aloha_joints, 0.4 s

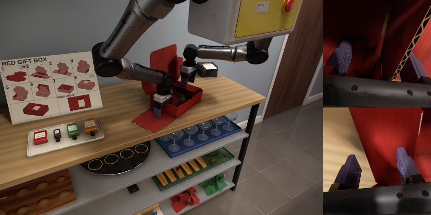R joints 21 26 -52 97 32 -89 30, 408 -140 98, 0 0 -100, -33 94 0, 62. L joints 43 23 -102 90 42 -65 102, 332 71 18, 0 0 -100, -33 95 0, 80. Torso joints 620. Base. Camera -481 600 622, 72 -46 -52, -53 -85 2
[0.743, 0.399, -1.784, 1.566, 0.728, -1.127, 1.786, 0.85, 0.365, 0.455, -0.915, 1.687, 0.565, -1.559, 0.519, 0.66, 0.620, 0.000, 0.000, 0.000]

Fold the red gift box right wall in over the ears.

[0.731, 0.396, -1.790, 1.554, 0.713, -1.114, 1.792, 0.85, 0.350, 0.435, -0.930, 1.612, 0.543, -1.493, 0.500, 0.67, 0.619, 0.000, 0.000, 0.000]
